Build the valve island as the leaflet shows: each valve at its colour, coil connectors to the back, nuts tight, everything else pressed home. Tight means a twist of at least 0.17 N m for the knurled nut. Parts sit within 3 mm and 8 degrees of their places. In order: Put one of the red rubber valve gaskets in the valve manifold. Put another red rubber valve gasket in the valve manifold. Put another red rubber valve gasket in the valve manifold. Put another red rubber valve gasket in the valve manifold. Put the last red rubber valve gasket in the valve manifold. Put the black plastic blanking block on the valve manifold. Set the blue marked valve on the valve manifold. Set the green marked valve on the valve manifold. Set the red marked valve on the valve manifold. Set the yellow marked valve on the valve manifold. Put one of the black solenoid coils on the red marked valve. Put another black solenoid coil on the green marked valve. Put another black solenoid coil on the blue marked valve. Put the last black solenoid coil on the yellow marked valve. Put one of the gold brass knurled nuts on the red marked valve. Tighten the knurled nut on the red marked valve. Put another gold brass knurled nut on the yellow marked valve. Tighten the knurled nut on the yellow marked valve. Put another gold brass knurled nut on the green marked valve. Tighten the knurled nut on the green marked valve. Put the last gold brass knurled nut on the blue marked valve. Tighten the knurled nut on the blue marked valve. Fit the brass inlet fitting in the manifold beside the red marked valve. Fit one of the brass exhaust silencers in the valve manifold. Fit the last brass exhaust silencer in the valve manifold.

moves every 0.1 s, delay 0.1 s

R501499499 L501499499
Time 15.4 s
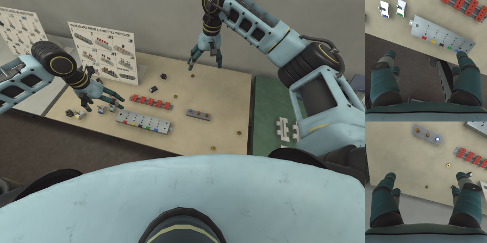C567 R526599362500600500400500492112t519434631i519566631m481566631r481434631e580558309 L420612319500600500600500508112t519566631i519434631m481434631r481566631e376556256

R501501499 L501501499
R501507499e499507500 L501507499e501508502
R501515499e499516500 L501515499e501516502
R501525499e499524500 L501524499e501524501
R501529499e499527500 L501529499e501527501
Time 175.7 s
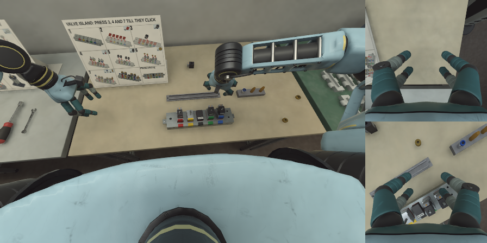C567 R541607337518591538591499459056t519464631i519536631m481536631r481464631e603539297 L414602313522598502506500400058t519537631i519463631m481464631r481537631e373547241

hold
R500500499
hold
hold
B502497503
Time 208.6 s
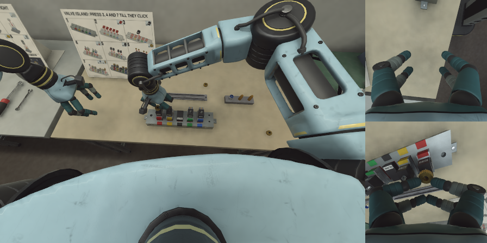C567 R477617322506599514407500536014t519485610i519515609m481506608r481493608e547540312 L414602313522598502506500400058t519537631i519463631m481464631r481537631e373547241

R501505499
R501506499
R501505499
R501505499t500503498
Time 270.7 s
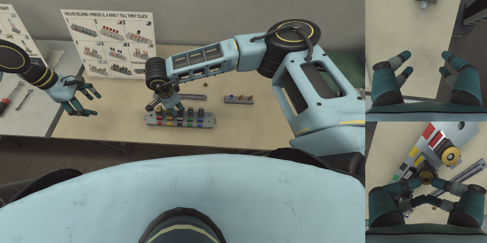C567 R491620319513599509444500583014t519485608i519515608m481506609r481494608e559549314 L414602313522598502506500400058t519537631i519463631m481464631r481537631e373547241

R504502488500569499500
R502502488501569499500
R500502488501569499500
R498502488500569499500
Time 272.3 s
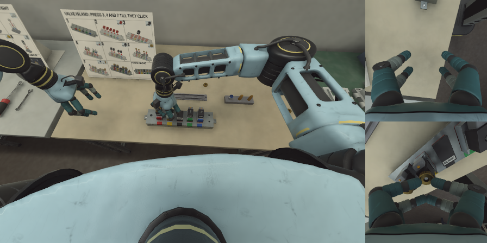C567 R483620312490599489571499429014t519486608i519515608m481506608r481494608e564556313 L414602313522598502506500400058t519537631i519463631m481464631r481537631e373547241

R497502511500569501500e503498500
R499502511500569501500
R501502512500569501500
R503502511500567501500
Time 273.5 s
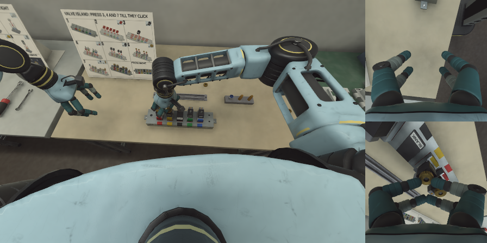C567 R483620319489599510433500426014t519486608i519515608m481506608r481494608e565556313 L414602313522598502506500400058t519537631i519463631m481464631r481537631e373547241

hold
R501501500t500501500i500498499m500498499r500502499
R501500500t500499500i500499500m500499500r500499500
Rt500498500i500502500m500502500r500498500
R501500499501498501500t500495500i500505500m500504500r500496500
R500499498501491501500t500491501i500509501m500514500r500487500
R499499496500481501500t500494501i500510502m500514500r500487500
R498499493500463500500t500498501i500505501
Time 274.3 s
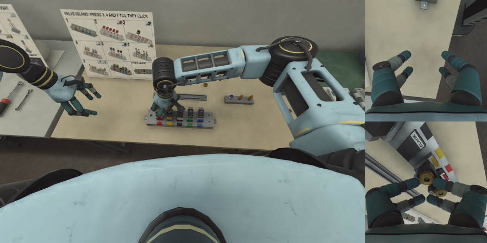C567 R482620319488599510436500423026t519479609i519521608m481513609r481486609e565556313 L414602313522598501506500400058t519537631i519463631m481464631r481537631e373547241

R497499490500446500500i500499500
R498499488500432500500i500497500
R499499487500425501500
R502499486499421501500
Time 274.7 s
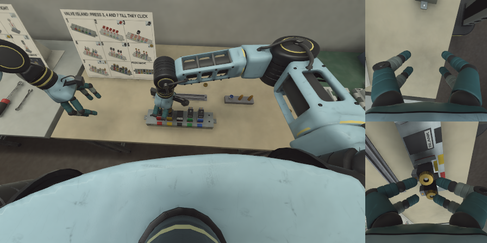C567 R481620316485599502488500401028t519479609i519522609m481521609r481479609e566556313 L414602313522598502506500400058t519537631i519463631m481464631r481537631e373547241

R505500486499420501500
R508500487500420500500
R510500489500420501500
R512499492500420501500
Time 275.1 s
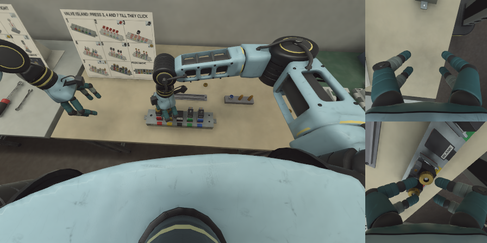C567 R482620312488599490559499419027t519479609i519522609m481521609r481478609e565556313 L414602313522598502506500400058t519537631i519463631m481464631r481537631e373547241

R514499494499419500500
R515499497500419500500
R515500500500419500500
R514500503500420500500
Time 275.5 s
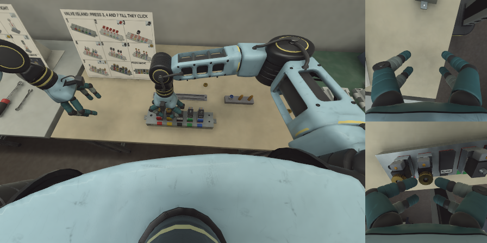C567 R487620310501599484600499504027t519479609i519522609m481521609r481478609e562555313 L414602313522598502506500400058t519537631i519463631m481464631r481537631e373547241

R513500505499420500500
R512499508499420500500e490489501
R510499510499419500500
R507499512500419500500
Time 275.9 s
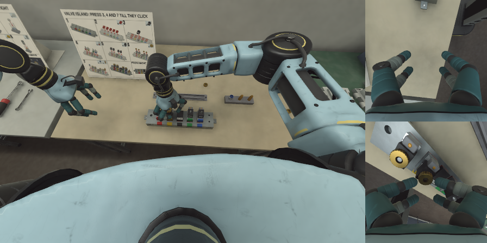C567 R490620312512599489570500572027t519479609i519522609m481521609r481478609e560554313 L414602313522598502506500400058t519537631i519463631m481464631r481537631e373547241

R504500512500419500500
R501500513500420500500
R498500513500420500500
R495499511500422500500
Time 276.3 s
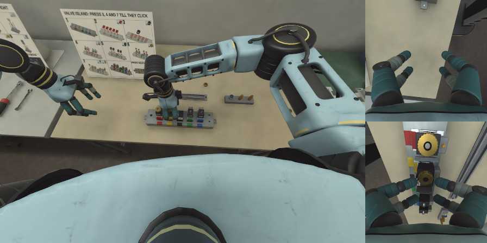C567 R492620316516599501490500599027t519479609i519522609m481521609r481478609e558550314 L414602313522598502506500400058t519537631i519463631m481464631r481537631e373547241

R493499509500427500500
R494499506500441500500
R495499503500457500500
R497499501500475500500
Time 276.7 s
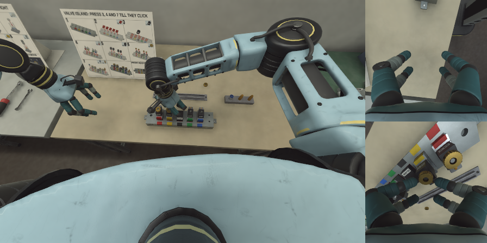C567 R490620320510599513418501557027t519479609i519522609m481521609r481478609e559548314 L414602313522598502506500400058t519537631i519463631m481464631r481537631e373547241

hold
R500500499500495500500
hold
hold
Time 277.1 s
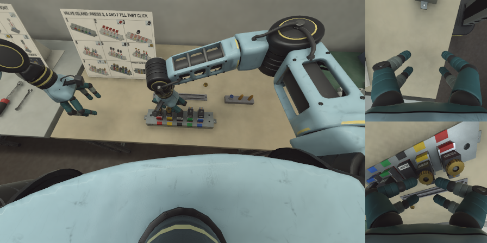C567 R489620320508599514410501543027t519479609i519522609m481521609r481478609e559547314 L414602313522598502506500400058t519537631i519463631m481464631r481537631e373547241

hold
Rt500505500i500495500m500495500r500505500
hold
Rt500505500i500495500m500495500r500505500
Rt500505500i500495500m500495500r500505500
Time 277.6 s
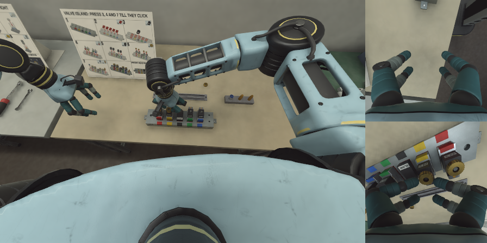C567 R489620320507599514410501543020t519482609i519519609m481518609r481481609e559547314 L414602313522598502506500400058t519537631i519463631m481464631r481537631e373547241

Rt500500499i500495500m500495500r500505500
Ri500501500m500495500r500505500
Rt500499499i500501499m500495500r500505500
Rm500495500r500505500
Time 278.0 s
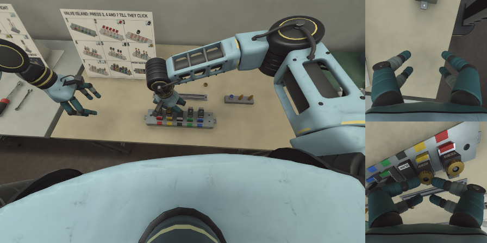C567 R489620320507599514410501543016t519484609i519516610m481513609r481487609e559547314 L414602313522598502506500400058t519537631i519463631m481464631r481537631e373547241

Rm500495500r500505500
Rm500495500r500505500
Rm500495500r500505500
Rt500502500i500498499m500499499r500501499
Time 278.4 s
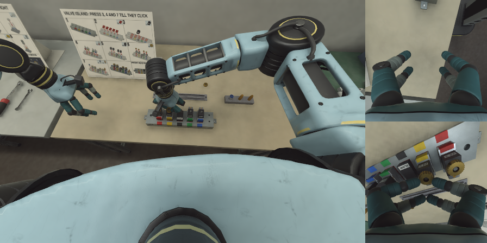C567 R489620320507599514410501543017t519483609i519517609m481507609r481492609e559547314 L414602313522598502506500400058t519537631i519463631m481464631r481537631e373547241

Rt500503499i500495498m500497497r500503497
hold
hold
R501501499t500503499i500496499m500497498r500503498
Ri500495498m500496498r500504498
R501502499t500503498m500496497r500504497
Rt500504498i500494497m500495497r500505497
Rm500495496r500505496
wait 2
R503502499500507500500
R504502499501517500500
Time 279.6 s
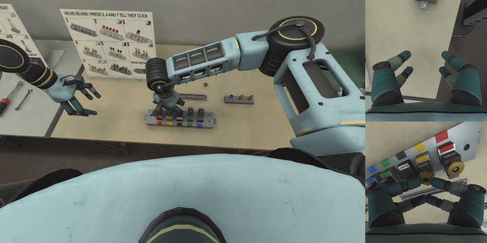C567 R489620320507599514410501544014t519485608i519515608m481506608r481494608e559548314 L414602313522598502506500400058t519537631i519463631m481464631r481537631e373547241

R507502497501533500500m500496497r500504497
R508502495501547500500i500495498r500504498
R509502493500558500500t500503499m500496498
R508502491500564499500
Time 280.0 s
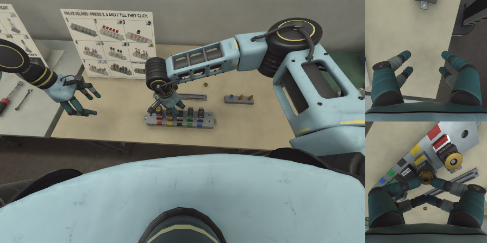C567 R490620319511599511430500571014t519485608i519515608m481506608r481494608e559548314 L414602313522598502506500400058t519537631i519463631m481464631r481537631e373547241

R507502489500568499500
R505502488501569499500
R502502488501569499500
R500502488501569499500
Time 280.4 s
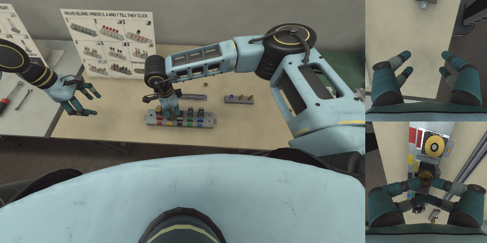C567 R492620315516599499503500600014t519485609i519515608m481506609r481494609e559551314 L414602313522598502506500400058t519537631i519463631m481464631r481537631e373547241

R498502488500569499500
R496502489500570499500
R494502490500570499500
R492502492500570499500
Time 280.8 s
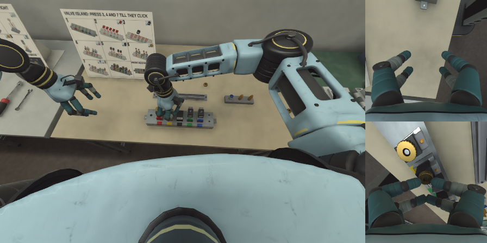C567 R490620312512599489570500572014t519485608i519515608m481506609r481494609e560554314 L414602313522598502506500400058t519537631i519463631m481464631r481537631e373547241

R491502494500569500500
R490502496500569500500
R490502498500569500500e508504499
R489502500499570500500e508503499
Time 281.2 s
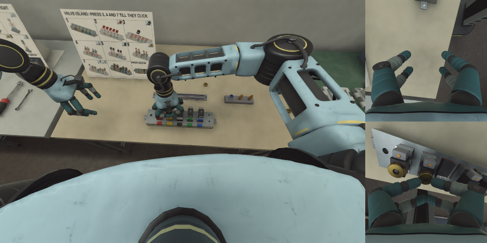C567 R487620310501599485600500506014t519485608i519515608m481506609r481494609e562556313 L414602313522598502506500400058t519537631i519463631m481464631r481537631e373547241

R490502502499570500500e508502499
R490502504499570500500e508502499
R491502507500569500500e505500500
R493502508500569500500e504500500
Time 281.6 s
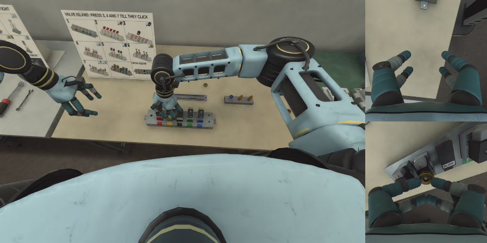C567 R483621311492599487583499444014t519485608i519515608m481506609r481494609e564557313 L414603313522598502506500400058t519537631i519463631m481464631r481537631e373547241

R494502510500569500500e504501500
R496502511500569501500
R499502512500569501500
R501502512500569501500
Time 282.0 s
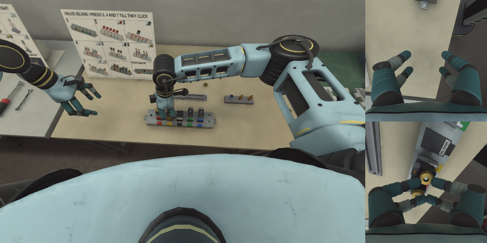C567 R481620315485599498514500401014t519485608i519515608m481506609r481494609e565556313 L414602313522598502506500400058t519537631i519463631m481464631r481537631e373547241

R503502511500567501500
R505502510500563501500
R505502508501551500500
R505502505501538500500
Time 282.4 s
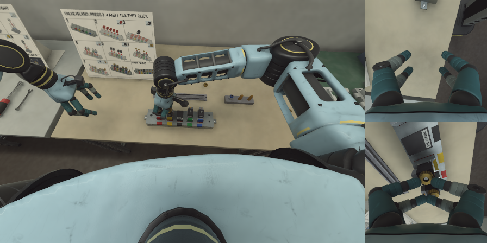C567 R482620318486599507454500411014t519485608i519515608m481506609r481494609e565556313 L414602313522598502506500400058t519537631i519463631m481464631r481537631e373547241

R504502503501522500500
hold
hold
R502502500500502501500
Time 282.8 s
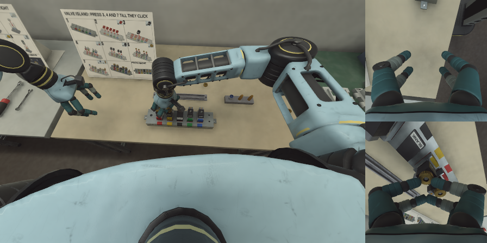C567 R483620319489599510434500425014t519485609i519515608m481506609r481494609e565557313 L414602313522598502506500400058t519537631i519463631m481464631r481537631e373547241

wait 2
R501501500t500502499i500496498m500497498r500503498
Rt500501499i500499499m500499499r500501499
R501500500t500499500i500501500m500501500r500499500
R501500500500498500500t500496500i500503500m500503500r500497500
R500499498500491500500t500494501i500506501m500505500r500495500
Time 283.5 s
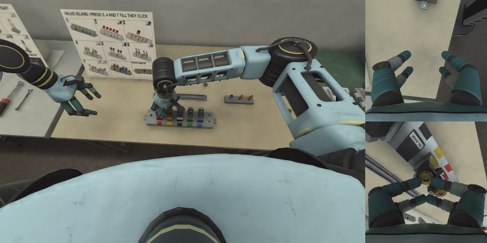C567 R482620319488599510433500426015t519485608i519516608m481507609r481493609e565557313 L414602313522598502506500400058t519537631i519463631m481464631r481537631e373547241

R499499497500481500500t500492501i500510501m500514500r500486500
R498499493500462500500t500497500i500508501
R498499490500445500500t500499500i500502500
R498499488500432501500i500498500
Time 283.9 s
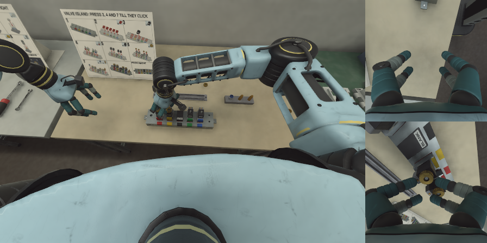C567 R482620318487599507453500412030t519478609i519524609m481519609r481481609e565556313 L414602313522598502506500400058t519537631i519463631m481464631r481537631e373547241

R500499486500425501500
R502499486500421501500
R505500486500420501500
R508500487500419501500
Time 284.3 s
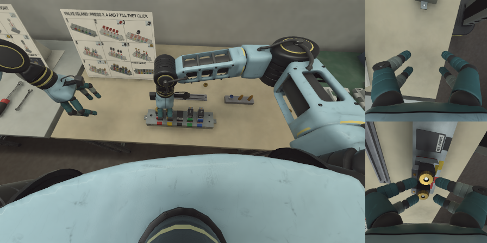C567 R481620314486599495530499405027t519478609i519522609m481521609r481479609e565556313 L414602313522598502506500400058t519537631i519463631m481464631r481537631e373547241

R511500489500419500500
R513499492500419500500
R514499494499419500500
R514499497499419500500
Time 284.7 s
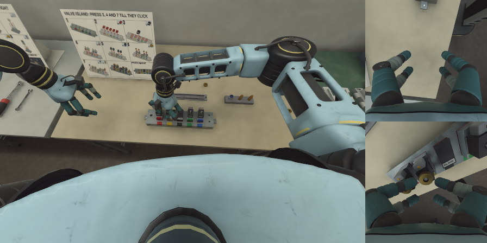C567 R485620311495599485593499462027t519478609i519521609m481521609r481478609e563556313 L414602313522598502506500400058t519537631i519463631m481464631r481537631e373547241

R515499500499419500500
R514499503500419500500
R513499506500419500500
R511500508500419500500
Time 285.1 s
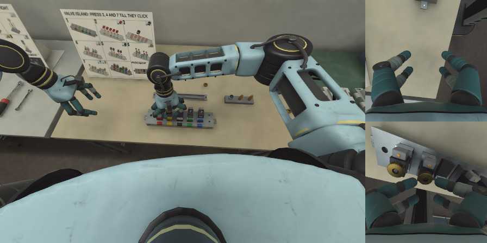C567 R489620310507599485593499537027t519478609i519521609m481521609r481478609e561555313 L414602313522598502506500400058t519537631i519463631m481464631r481537631e373547241

R509500510499419500500e492489501
R507500512499419500500 Le500498501
R504499513499419500500
R501499513500419500500
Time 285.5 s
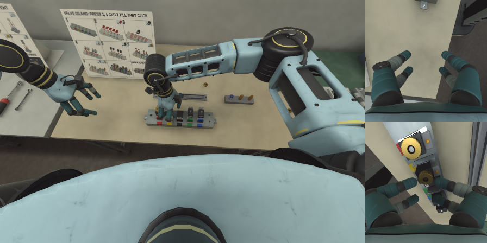C567 R492620314516599496520500598027t519478609i519521609m481521609r481478609e558550314 L414602313522598502506500400058t519537631i519463631m481464631r481537631e373547241

R498500512500420500500
R495500511500421500500
R493499509500426500500
R493499506500440500500
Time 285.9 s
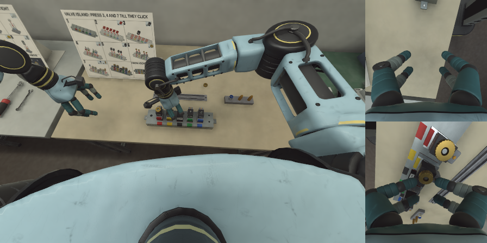C567 R491621318514599508447500585027t519478609i519521609m481521609r481478609e558549314 L414603313522598502506500400058t519537631i519463631m481464631r481537631e373547241

R495499503500456500500
R497499501500474501500
hold
hold
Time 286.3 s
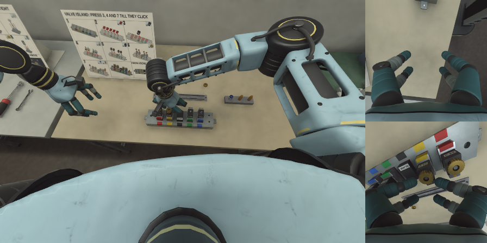C567 R489620320507599514409501542027t519478609i519521609m481521609r481478609e560548314 L414603313522598502506500400058t519537631i519463631m481464631r481537631e373547241

R500500499500499500500
hold
R501500499
Rt500505500i500495500m500495500r500505500
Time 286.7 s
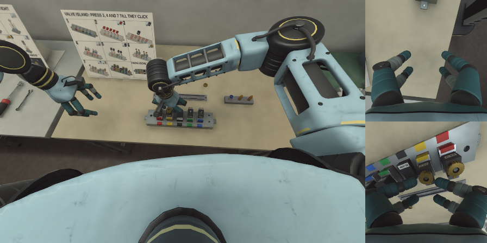C567 R489621320507599514408500540027t519478609i519521609m481521609r481478609e559548314 L414603313522598502506500400058t519537631i519463631m481464631r481537631e373547241

hold
Rt500505500i500495500m500495500r500505500
Rt500505500i500495500m500495500r500505500
Rt500505500i500495500m500495500r500505500
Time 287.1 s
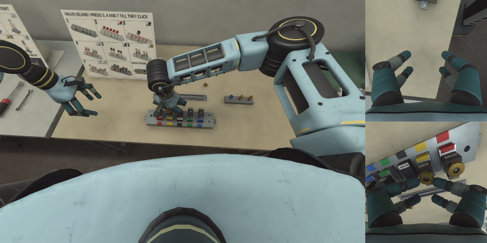C567 R489621320507599514408500540017t519484609i519517609m481516609r481483609e560548314 L414603313522598502506500400058t519537631i519463631m481464631r481537631e373547241

Rt500505500i500498500m500495500r500505500
Rt500499500i500501500m500495500r500505500
Rm500495500r500505500
Rm500495500r500505500
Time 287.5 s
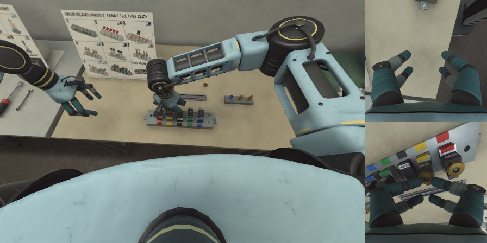C567 R489620320507599514408500540014t519486609i519516609m481511609r481489609e559548314 L414603313522598502506500400058t519537631i519463631m481464631r481537631e373547241

Rm500495500r500505500
Rm500495500r500505500
Rt500502500i500497499m500499499r500501499
Rt500503498i500495497m500497497r500503497
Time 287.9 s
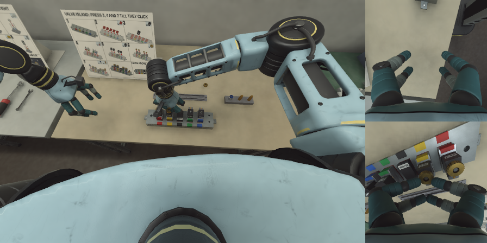C567 R489621320507599514408501540015t519485609i519516609m481506610r481493610e560548314 L414603313522598502506500400058t519537631i519463631m481464631r481537631e373547241

hold
Rt500504498i500495497
Ri500494497m500497497r500503497
R501501499
Rr500503498
hold
Rm500496498r500504498
Ri500493496m500496497r500504497
Rt500505497m500495497r500505497
hold
R501501499501501500500r500504497
R502501499501507500500t500504498m500496498
R503501499501515500500
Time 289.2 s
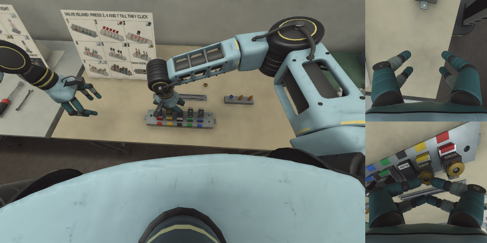C567 R489621320507599514408500540014t519486609i519515609m481506608r481494608e559548314 L414603313522598502506500400058t519537631i519463631m481464631r481537631e373547241

R505501497500530500500i500494497r500503498
R507501495500544500500
R508502493500556500500m500497497
R508501491500562499500
